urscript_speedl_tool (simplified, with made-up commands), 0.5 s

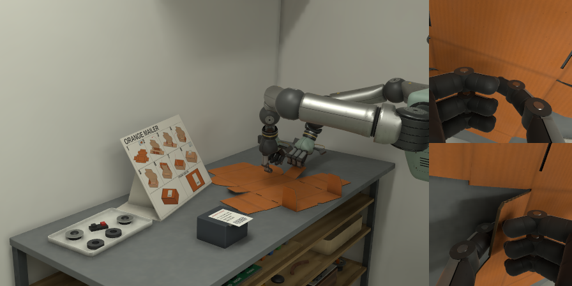R 352 702 2120, -38 88 -28, -50 -45 -74, 0, tips 0 0 145, 23 12 109, 0 11 109, -23 11 108. L 227 639 1948, 8 96 26, -66 24 -71, 0, tips 0 0 145, 23 -11 109, 0 -11 108, -23 -11 109. Base. Camera 721, 1 27 96, 100 -2 0

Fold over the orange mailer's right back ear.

right: speedl(in_tool([0.023, -0.008, -0.028, 0.21, -0.11, 0.26]), a=5)
right: rq_move(255)
right: set_thumb([0.000, 0.000, 0.000])
right: set_index([0.000, 0.000, 0.000])
right: set_middle([0.000, 0.000, 0.000])
right: set_ring([0.000, 0.000, 0.000])
left: speedl(in_tool([0.051, 0.065, 0.069, 0.33, 0.30, 0.22]), a=5)
left: rq_move(255)
left: set_thumb([0.000, 0.000, 0.000])
left: set_index([0.000, 0.000, 0.000])
left: set_middle([0.000, 0.000, 0.000])
left: set_ring([0.000, 0.000, 0.000])
set_base([0.000, 0.000, 0.000])
